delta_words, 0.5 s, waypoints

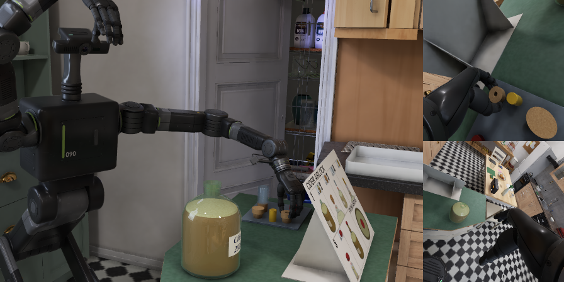R -278 27 1362, 0 100 0, 68 0 -73, 96, tips 15 -12 123, 21 106 124, 4 106 125, -13 107 122, -28 104 102. L 269 583 1600, 0 100 0, -52 0 85, 37, tips 15 -18 125, 23 -71 126, 6 -70 126, -10 -40 66, -21 -39 60. Base. Camera 627, 1 21 98, 100 -2 0

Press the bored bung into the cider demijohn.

R right 0 L right 1 up 13 close 18t501483497i499507497m500508496r500500495l501499496 B500500500
